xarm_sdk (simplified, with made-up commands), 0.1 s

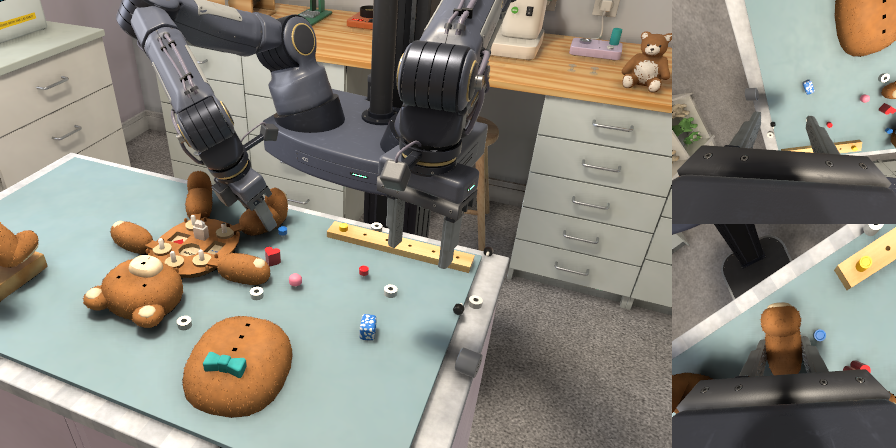R 434 -1 35, -35 13 -93, 34 94 0, 45. L 558 361 184, 0 0 -100, -11 -99 0, 63. Base. Camera 1127 583 625, -71 -43 -56, -52 85 0
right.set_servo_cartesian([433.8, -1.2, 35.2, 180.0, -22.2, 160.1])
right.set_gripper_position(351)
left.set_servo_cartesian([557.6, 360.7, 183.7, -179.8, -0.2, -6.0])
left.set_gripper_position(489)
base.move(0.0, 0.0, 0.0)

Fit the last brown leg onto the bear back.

right.set_servo_cartesian([433.8, -1.6, 34.7, 180.1, -22.0, 160.1])
right.set_gripper_position(467)
left.set_servo_cartesian([557.8, 360.7, 183.6, -179.8, -0.2, -6.0])
base.move(0.0, -0.1, 0.0)
